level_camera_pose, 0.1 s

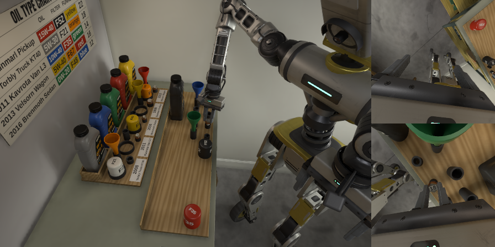R 105 753 812, -8 98 -16, -88 1 47, 21. L 277 457 233, 0 100 0, -50 0 86, 110. Base. Camera 812, 0 69 72, 100 0 0
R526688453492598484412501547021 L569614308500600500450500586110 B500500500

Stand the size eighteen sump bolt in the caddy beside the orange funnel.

R526688453492598484413501549000
